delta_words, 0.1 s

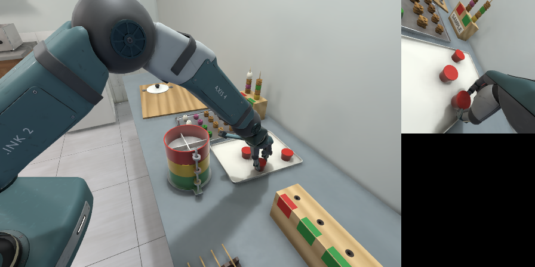R 194 497 514, 11 99 -13, 67 2 74, 21, tips 15 22 124, 15 72 125, 6 44 71. Base. Camera 1382, -1 58 81, 100 2 0

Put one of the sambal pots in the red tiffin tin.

R up 1 tipaway 0 close 15t500504499i500497500m500500499 B500500500
